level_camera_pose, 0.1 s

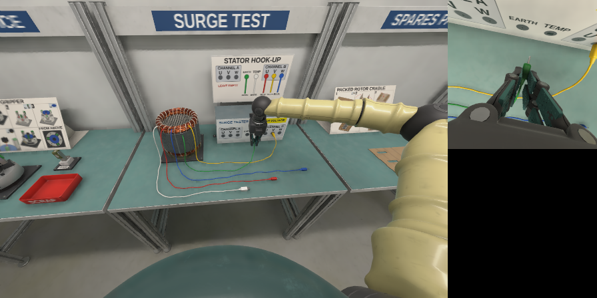R 168 533 637, 2 98 17, 100 -1 -3, 13. Camera 628, 0 68 73, 100 0 0
R542633409502598517600499497013

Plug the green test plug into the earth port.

R538636416500598518600499508000
